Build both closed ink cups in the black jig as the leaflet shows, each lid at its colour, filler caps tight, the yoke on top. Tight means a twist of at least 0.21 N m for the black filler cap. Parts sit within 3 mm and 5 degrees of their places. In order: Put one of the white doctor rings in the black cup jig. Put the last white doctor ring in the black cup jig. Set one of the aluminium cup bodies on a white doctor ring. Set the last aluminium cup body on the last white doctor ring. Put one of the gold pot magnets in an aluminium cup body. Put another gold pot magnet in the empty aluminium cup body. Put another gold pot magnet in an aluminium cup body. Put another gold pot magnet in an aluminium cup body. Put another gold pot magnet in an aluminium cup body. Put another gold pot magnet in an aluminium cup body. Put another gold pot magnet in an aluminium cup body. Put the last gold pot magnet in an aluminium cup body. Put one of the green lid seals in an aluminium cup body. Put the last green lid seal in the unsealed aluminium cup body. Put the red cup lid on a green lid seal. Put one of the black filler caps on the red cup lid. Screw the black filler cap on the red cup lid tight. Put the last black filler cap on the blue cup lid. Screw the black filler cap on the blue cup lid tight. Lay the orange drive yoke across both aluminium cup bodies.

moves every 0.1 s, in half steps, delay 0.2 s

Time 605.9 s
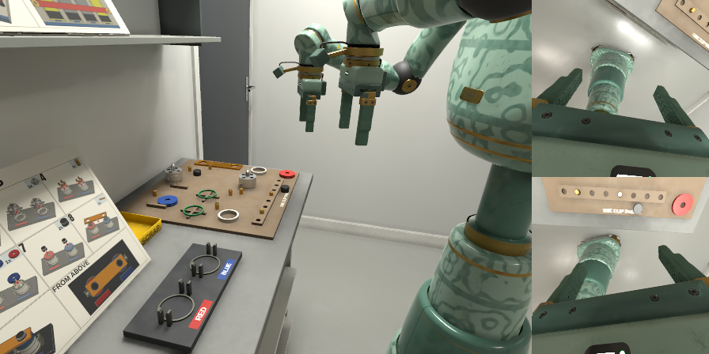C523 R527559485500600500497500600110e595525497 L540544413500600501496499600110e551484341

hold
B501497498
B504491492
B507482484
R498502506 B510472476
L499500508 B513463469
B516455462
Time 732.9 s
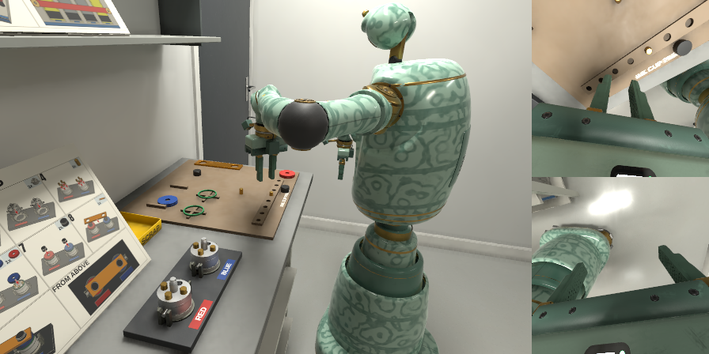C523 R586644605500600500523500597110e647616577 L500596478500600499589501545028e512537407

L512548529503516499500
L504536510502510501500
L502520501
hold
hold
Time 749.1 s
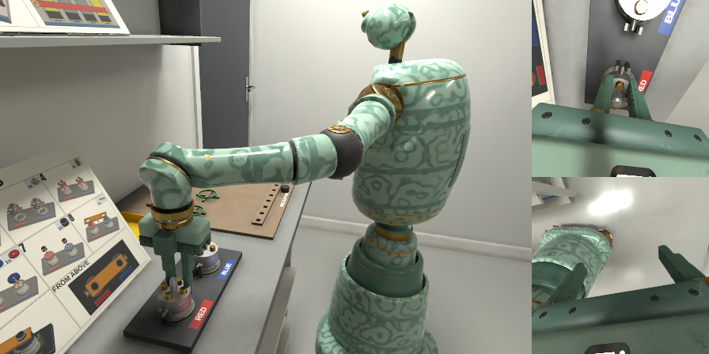C523 R586644605500600500523500597110e647616578 L460605375500600500597500475023e529547395

L498448521500494500500
L496446542500490500540
L491460572500484500540
L490480596501480498537
L489494608501478498500
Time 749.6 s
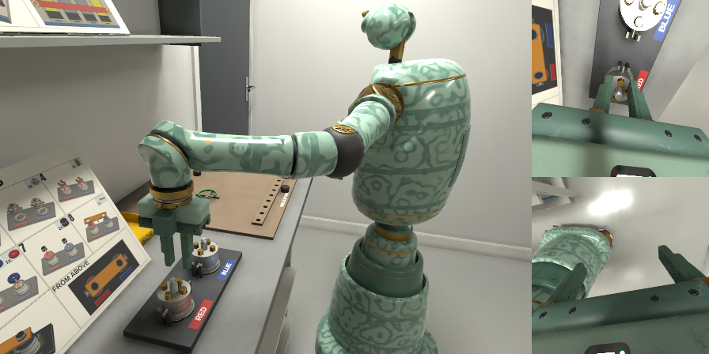C523 R586644605500600500523500597110e647616578 L459596379500600500598501479037e530547395

L488498612501478498500
L488502612501478498500
L489502613501478498500
L489502613502478501500
L488502612502478501500
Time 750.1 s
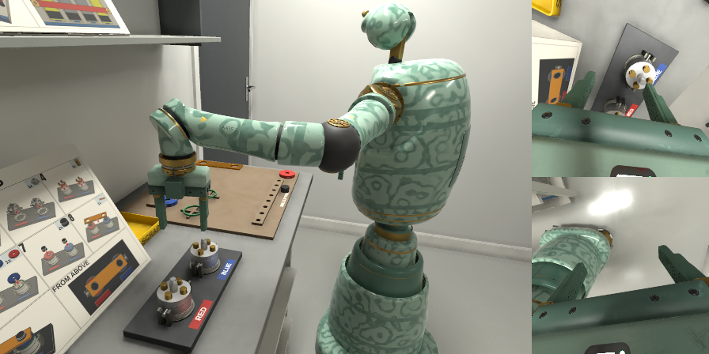C523 R586644605500600500523500597110e647616578 L456593406500600499600500497074e527544396

L488502612503478499500
L488502612501478498500e450472536
L488506610500478500500e451470540
L488512610502478501500e448470546
L489528604502478501500e449474548
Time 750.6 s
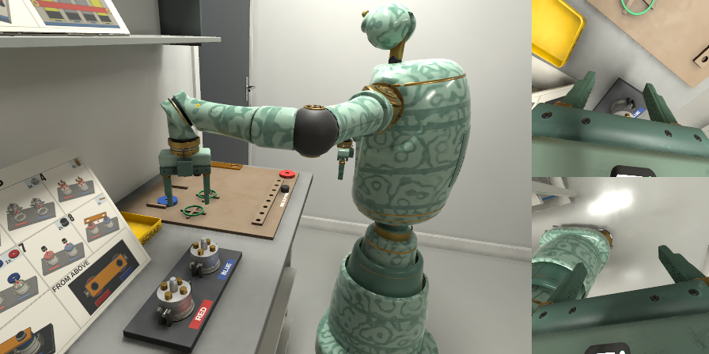C523 R586644605500600500523500597110e647616577 L453594435500600500599500517074e518539402

L488540595502480501500
L491552568500482500500
L496558542502486501500
L499550517502490501500
L500536504
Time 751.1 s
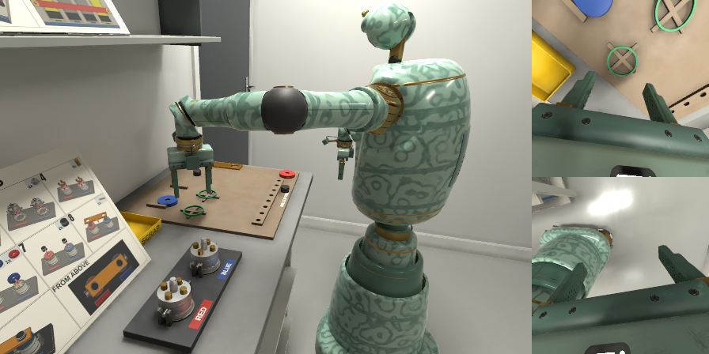C523 R586644605500600500523500597110e647616577 L450602460501600499594500535074e505533415

L500518500
hold
hold
hold
L498508499500486500500
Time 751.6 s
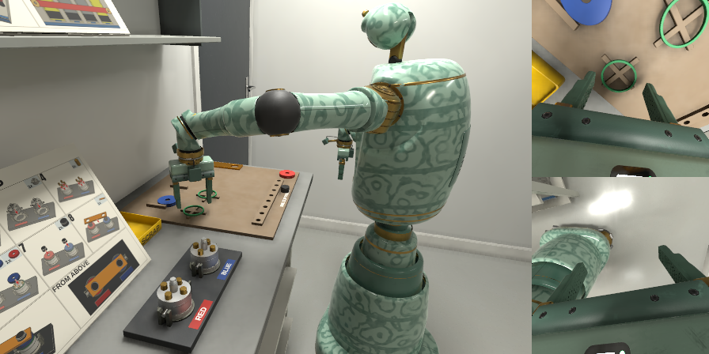C523 R586644605500600500523500597110e647616577 L449610462500600500592500539074e503535418

L496518500500476500500
L496522500499480502500e496512505
L498522499499488502500e497512503
L501514498e501510498
L500506500
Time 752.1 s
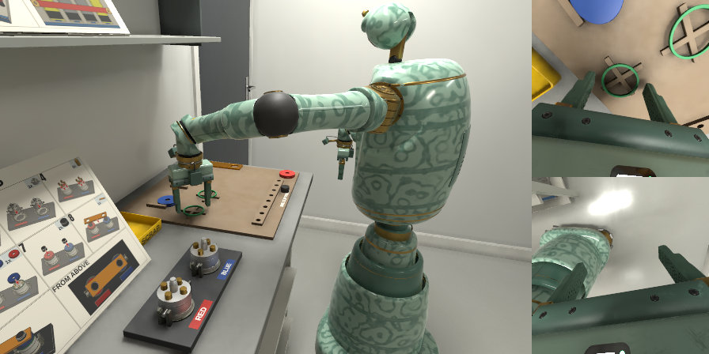C523 R586644605500600500523500597110e647616577 L449614462500600500587500550074e503536418

hold
hold
hold
L502500501500500500460
L502500501500500500460
L501498498500500500460
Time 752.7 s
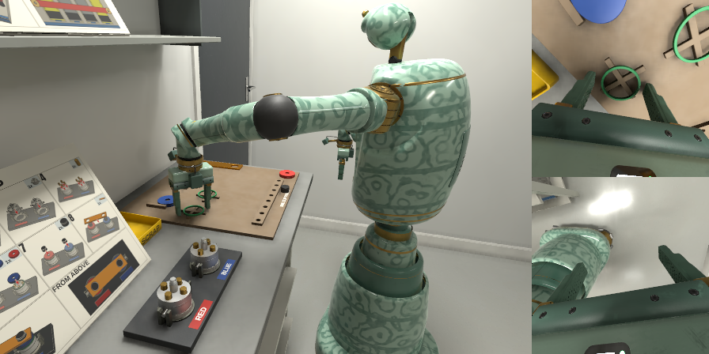C523 R586644605500600500523500597110e647616578 L449615462500600500586500551074e503538418

L501498498500500500490
L500498500500500500490
L500500500500500500490
hold
hold
hold
L502498501
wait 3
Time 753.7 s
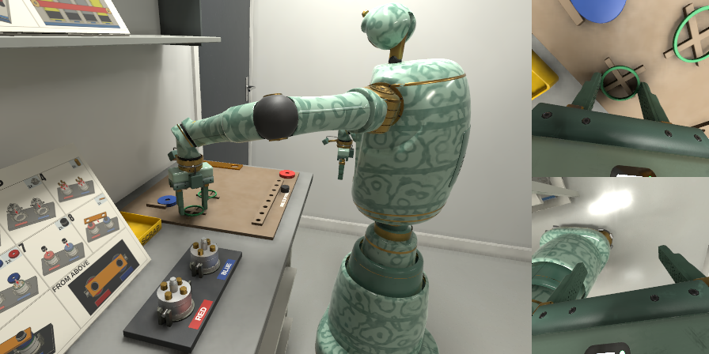C523 R586644605500600500523500597110e647616578 L449615462500600500586500551057e503538418

L501482498500502500500
L502462496500504500500
L502440486500510500500
L504430469501516498500
L507430442501520498500
L509440417500524500500
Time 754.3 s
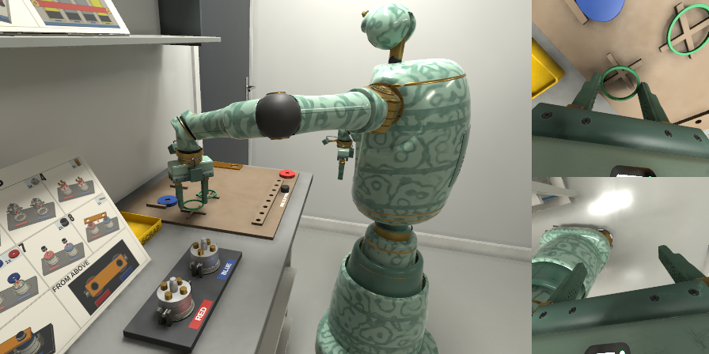C523 R586644605500600500523500597110e647616578 L449609461499600500588500548057e504536416

L512454399500524500500
L513468393498524499500
L512482390498524499500
L512488388498526499500
L513492386498526499500
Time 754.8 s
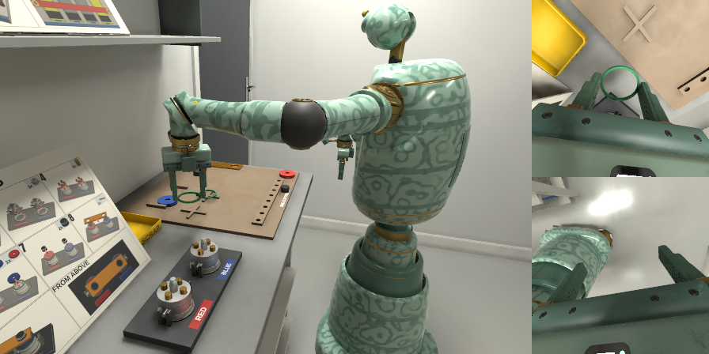C523 R586644605500600500523500597110e647616578 L451595440500600501595500530057e515538404

L513494386500524500500
L513496386500524500500
L511496385497524501500
L511496385497524501500
L513496386497524501500
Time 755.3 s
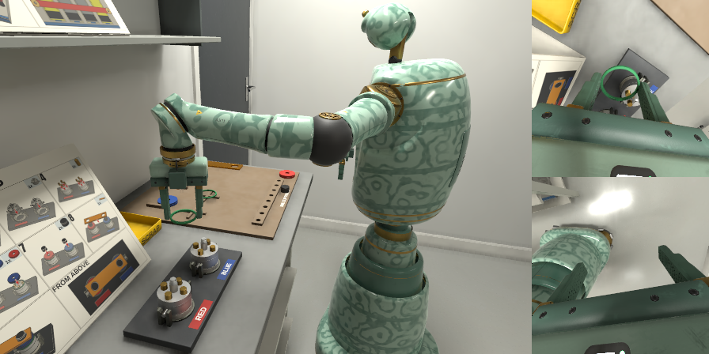C523 R586644605500600500523500597110e647616578 L454592411500600501600500508057e525543397

L513498386499524502500
L512502388497524501500
L511516401497522501500
L507528421498520499500
L505536452498514499500
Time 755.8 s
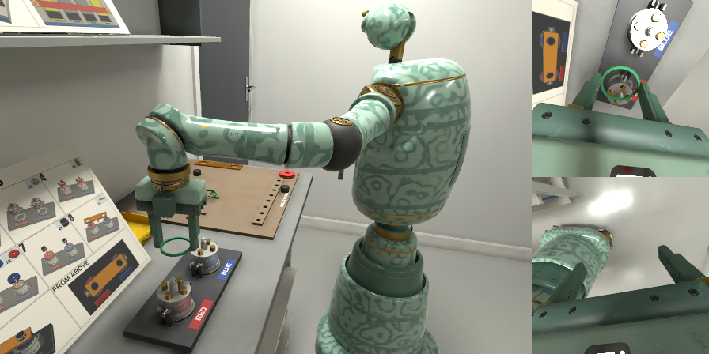C523 R586644605500600500523500597110e647616578 L457592382500600501599500486057e528544395

L502534479497508501500
L500526494
L501514498
hold
hold
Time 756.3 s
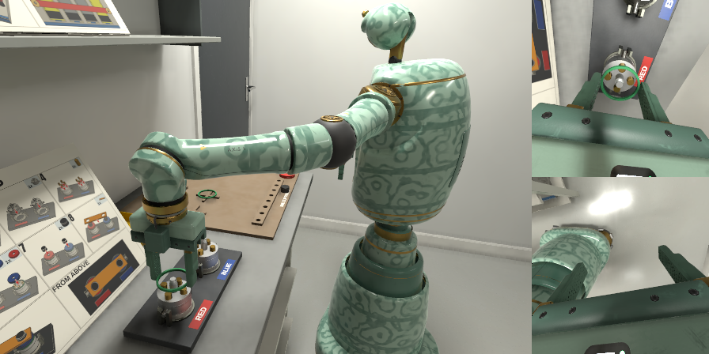C523 R586644605500600500523500597110e647616578 L458600370500600500597500476057e526543396

L499500502
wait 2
L500500500
L498502499
L498504499
L500506500
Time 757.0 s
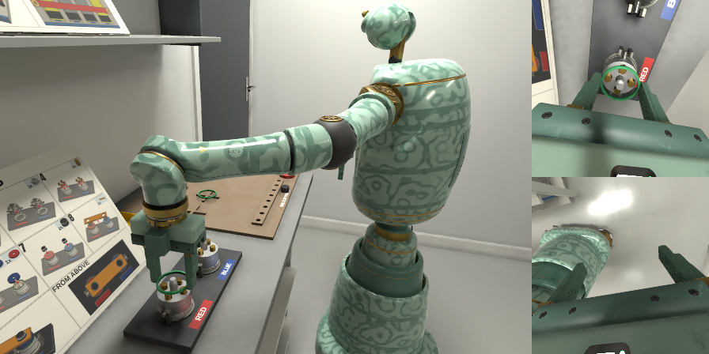C523 R586644605500600500523500597110e647616578 L458601371500600500597500476057e526543396

L502508501
L502510501
L500512500
L501512498
L501508498
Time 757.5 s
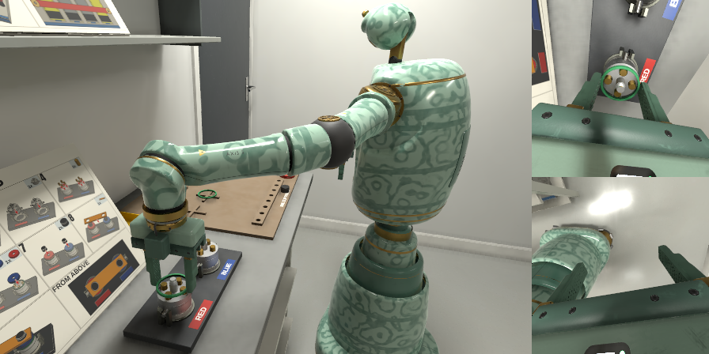C523 R586644605500600500523500597110e647616578 L458603371500600500597500476057e526543397

L502504501
hold
hold
hold
L501500498500500500516
